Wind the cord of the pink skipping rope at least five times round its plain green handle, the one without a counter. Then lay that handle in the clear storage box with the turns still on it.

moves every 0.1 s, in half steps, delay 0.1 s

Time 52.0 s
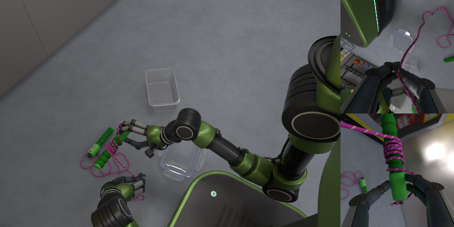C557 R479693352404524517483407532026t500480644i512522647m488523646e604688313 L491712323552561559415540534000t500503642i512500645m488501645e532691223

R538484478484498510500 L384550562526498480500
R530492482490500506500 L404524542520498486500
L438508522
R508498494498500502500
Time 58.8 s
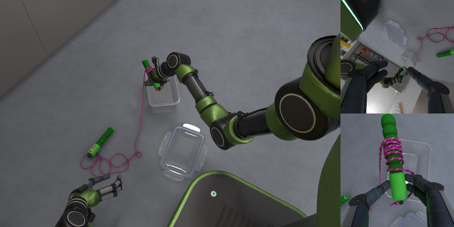C557 R505739449493593535595496530026t500480644i512522647m488523646e565683358 L468720323558547567419544539040t500529645i512472647m488472647e522691231

R538534538476536504500
R522516522
R510506510
hold
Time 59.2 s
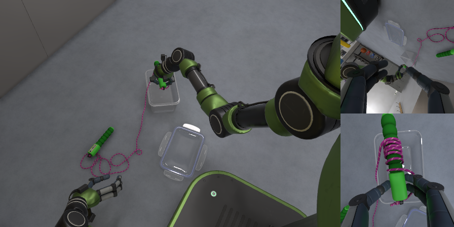C557 R510744453496597526599500515026t500480644i512522647m488523646e564680363 L468720323558547567419544539040t500529645i512472647m488472647e522691231

hold
hold
hold
R506524488500516500500
R512552478500528500500
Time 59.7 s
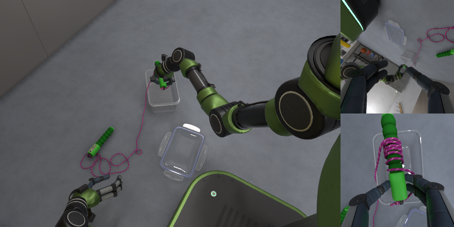C557 R510745453496597526599500514026t500480644i512522647m488523646e565680363 L468720323558547567419544539040t500529645i512472647m488472647e522691231

R514588474500532500500
R512608478500526500500
R508618488502516500500
R504618492
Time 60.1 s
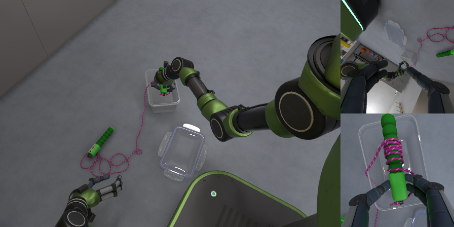C557 R512760450500597525600500499026t500480644i512522647m488523646e565681361 L468720323558547567419544539040t500529645i512472647m488472647e522691231

R502604496502504500500
R502586498
R502564498
R502548500
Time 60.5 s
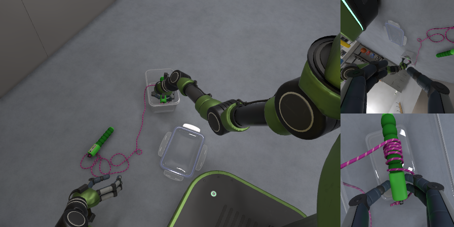C557 R512774449501597526600500497026t500480644i512522647m488523646e561677368 L468720323558547567419544539040t500529645i512472647m488472647e522691231

R502530500
hold
hold
hold
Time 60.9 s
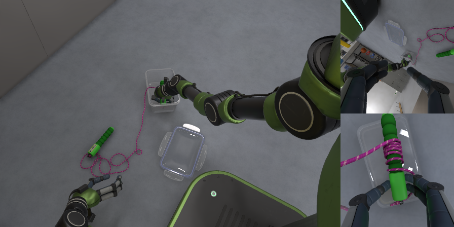C557 R512779450501597526600500497026t500480644i512522647m488523646e559674372 L468720323558547567419544539040t500529645i512472647m488472647e522691231

hold
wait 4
R500496498t500519492i500481493m500484495
R500494498t500508497i500491497m500492498
R498482498t500495501i500503499m500502500
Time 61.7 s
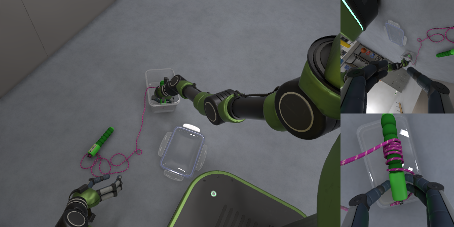C557 R512779449501597526600500497027t500479644i512522647m488524646e560675371 L468720323558547567419544539040t500529645i512472647m488472647e522691231

R498464498500498500500t500490502i500507500m500506501
R500444500t500490502i500508500m500507501
R502426500t500493501
R502406500t500498500i500502500m500502500
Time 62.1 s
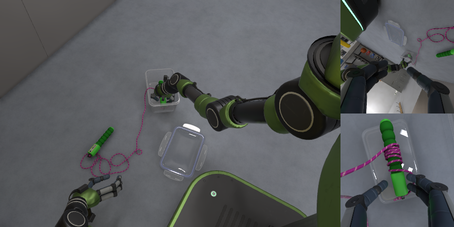C557 R512771449500597526600500498044t500469646i512530646m488530647e562679365 L468720323558547567419544539040t500529645i512472647m488472647e522691231

R500390500
R500376498
R500370498
R502366498
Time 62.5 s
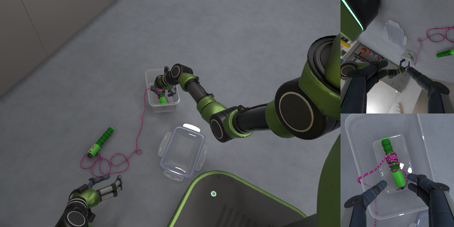C557 R512752449500597526600500498044t500469646i512530646m488530647e566683358 L468720323558547567419544539040t500529645i512472647m488472647e522691231

R502372500
R502406500
hold
R500478500
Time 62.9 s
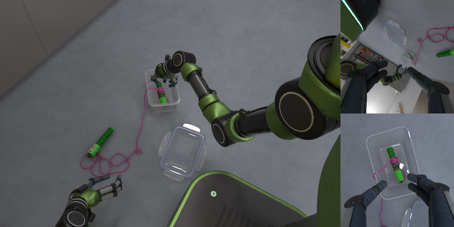C557 R512739449500597526600500498044t500469646i512530646m488530647e567684356 L468720323558547567419544539040t500529645i512472647m488472647e522691231

hold
hold
hold
hold
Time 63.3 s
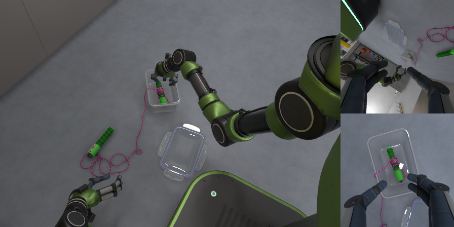C557 R512738449501597526600500498044t500469646i512530646m488530647e566683357 L468720323558547567419544539040t500529645i512472647m488472647e522691231

hold
hold
hold
hold
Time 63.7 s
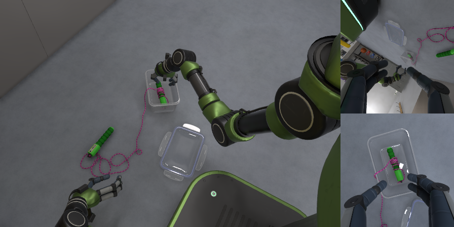C557 R512738449501597526600500498044t500469646i512530646m488530647e566683357 L468720323558547567419544539040t500529645i512472647m488472647e522691231

hold
hold
hold
hold
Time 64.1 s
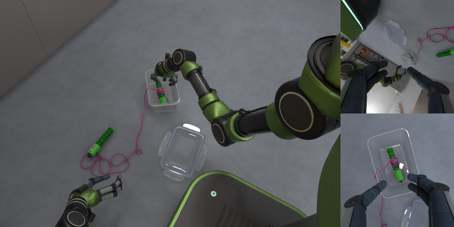C557 R512738449501597526600500498044t500469646i512530646m488530647e566683357 L468720323558547567419544539040t500529645i512472647m488472647e522691231

done
